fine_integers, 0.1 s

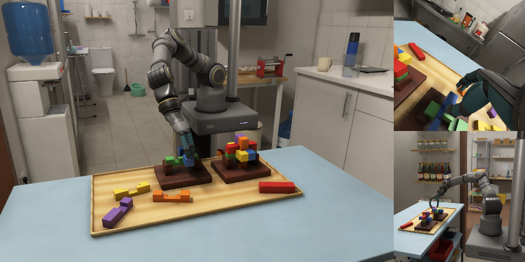R 546 -248 930, -3 24 -97, 100 -6 -4, 45, tips 13 10 105, 17 67 105, 3 68 106. Base. Camera 1279 -461 1274, -89 29 -35, 31 95 0
54597,-24776,92985,-21425,-20129,-2120,4501,1258,1031,10455,1735,6750,10532,314,6834,10563,0,0,0

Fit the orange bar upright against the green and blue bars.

54670,-24897,93625,-21425,-20131,-2121,4562,1273,992,10455,1729,6750,10529,319,6844,10559,-2,15,4
